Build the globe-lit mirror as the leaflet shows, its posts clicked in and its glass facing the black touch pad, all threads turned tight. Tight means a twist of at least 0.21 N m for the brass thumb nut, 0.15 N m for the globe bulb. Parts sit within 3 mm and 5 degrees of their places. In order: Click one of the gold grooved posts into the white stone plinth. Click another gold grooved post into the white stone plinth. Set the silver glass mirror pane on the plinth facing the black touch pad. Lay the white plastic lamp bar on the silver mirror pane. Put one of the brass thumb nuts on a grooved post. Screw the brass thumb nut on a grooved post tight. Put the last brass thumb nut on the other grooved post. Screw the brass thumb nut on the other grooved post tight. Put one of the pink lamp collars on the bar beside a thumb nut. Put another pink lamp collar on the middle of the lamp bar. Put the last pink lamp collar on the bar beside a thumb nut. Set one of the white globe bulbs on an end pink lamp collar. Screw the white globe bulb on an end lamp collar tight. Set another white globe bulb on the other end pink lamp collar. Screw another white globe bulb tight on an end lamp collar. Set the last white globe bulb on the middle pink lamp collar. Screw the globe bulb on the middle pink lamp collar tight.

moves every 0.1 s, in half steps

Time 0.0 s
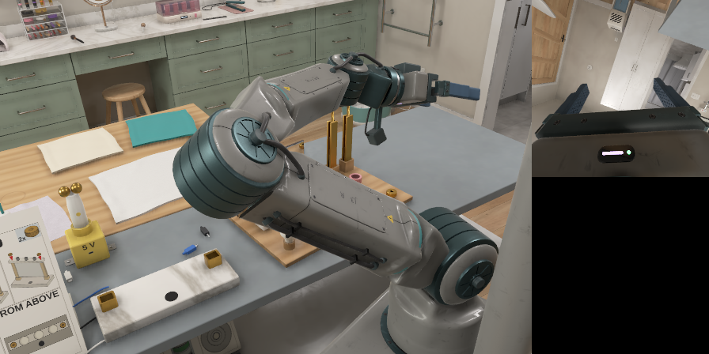C531 R582588461590530531458541581110e488565365

hold
R500494500
R500480500e500482500
R500468500e499464502
R502464501e499458502
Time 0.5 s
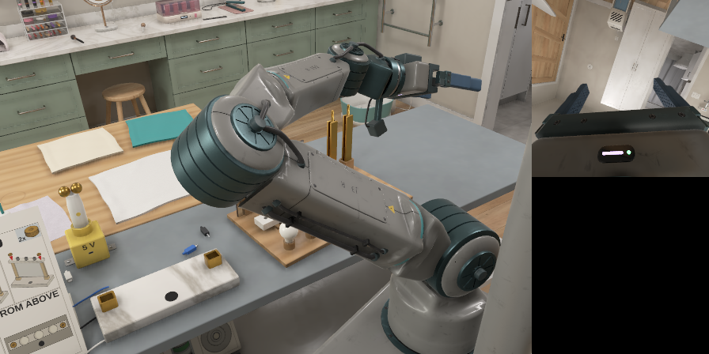C531 R582583461590530531458541581110e488561365

R502472501e499468502
R500484500
hold
hold
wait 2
E494499
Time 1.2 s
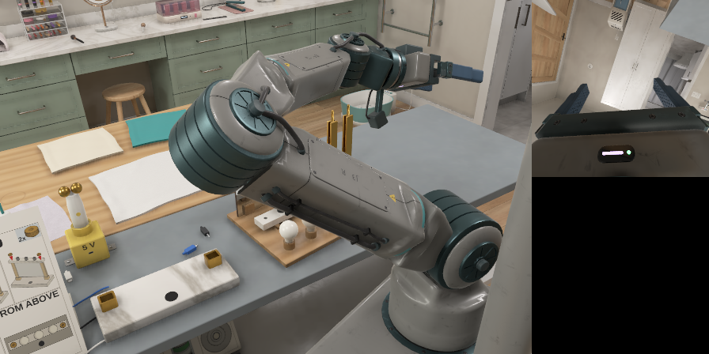C531 R582580461590530531458541581110e488557365

E474495
E451490
E439487
E449489
hold
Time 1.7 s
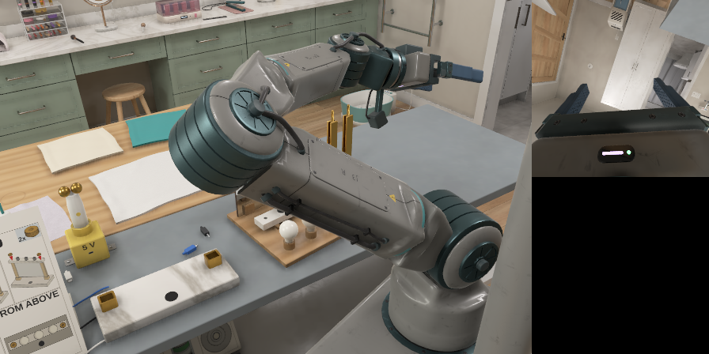C531 R582580461590530531458541581110e488557365

hold
hold
hold
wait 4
R498500504503500504500
R496500509505498507500
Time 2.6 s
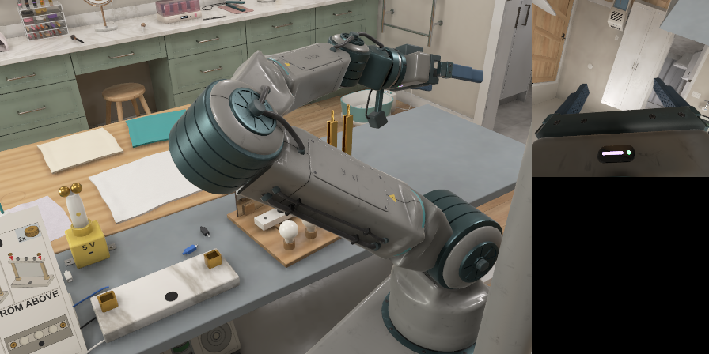C531 R581580461590531531458540581110e488556365

R493498514508496511500
R490496520513496515500e523472494
R488496525515496519500e532464494
R487496531517494524500e541458494
R484494537522494529500e547454494
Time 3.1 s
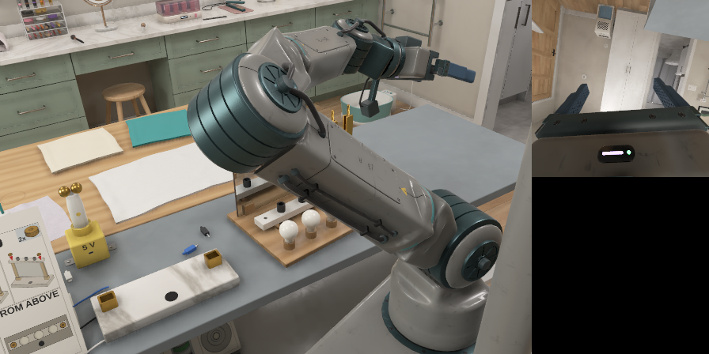C531 R579579467583540539450523583110e495548363

R480494541523494534500e555450496
R478494545523496538500e563448500
R478494549523498543500e571446506
R478492554524498545500e577444511
R477492556524500547500e583444517
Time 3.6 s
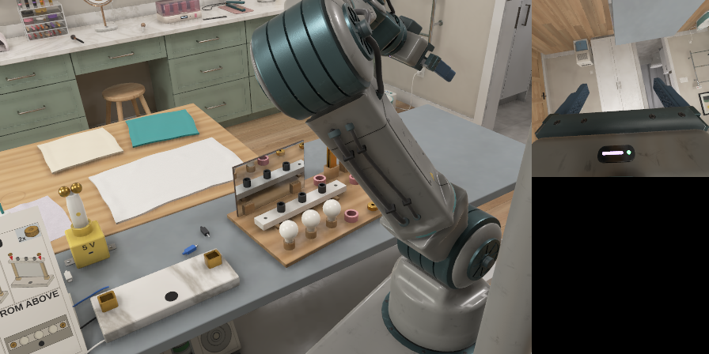C531 R573577479564557552446484583110e512534364

R477494560522502551500e588446525
R477496565520506554500e592450534
R478500567518508558500e595454542
R479504570516510559500e595460551
R480508573513514560500e592466561
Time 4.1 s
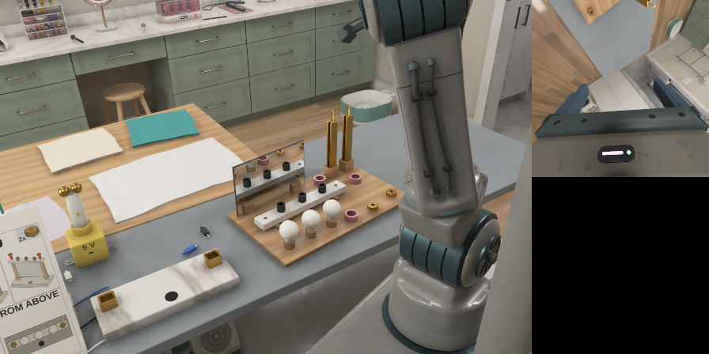C531 R567576496534571561470447579110e537521374

R481516575509516558500e590474571
R482524578505518558500e586482578
R482532578501520556500e580492586
R480538577498522555500
R478546576495522551500
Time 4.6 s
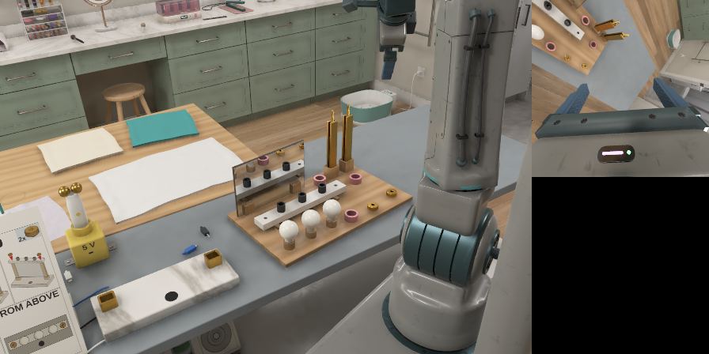C531 R562583517504580560516440578110e559518396

R478554576492524547500
R477562573490524544500e545520598
R475568568489524541500e531526596
R472572562486524538500e524532592
R476574557486524533500e521536588
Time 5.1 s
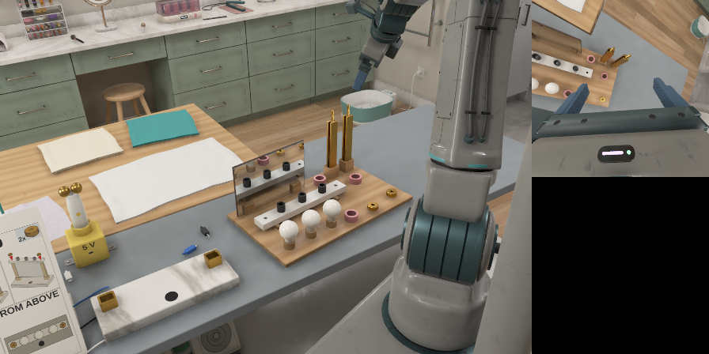C531 R556600536484583553555463575110e571524422

R476576553486522529500e516538581
R473576545486522524500e508538575
R472572538487520522500e503538566
R477568533488518519500
R480564528488516516500
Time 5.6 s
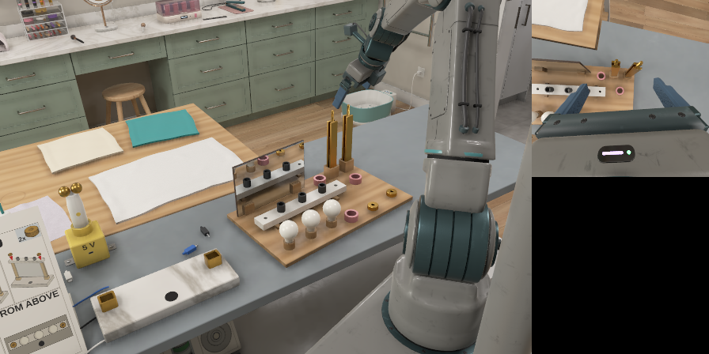C531 R550620548474585546574487566110e573534441

R480556522489514513500
R483548516491512509500
R488538512492510507500
R489528508495506506500
R493518505498504504500
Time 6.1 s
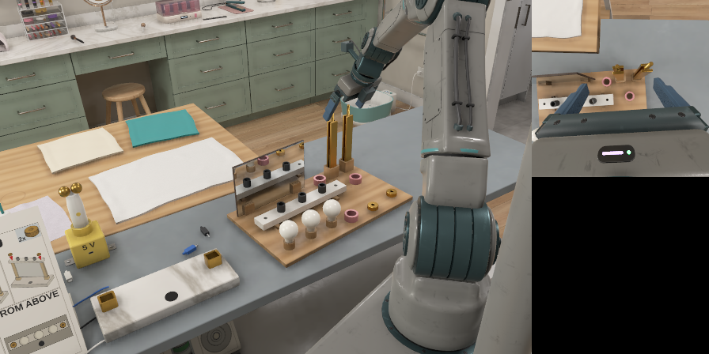C531 R546633553471586542581499558110e573541451

R496508503
hold
hold
hold
R501500498500500500460
R501500498500500500460
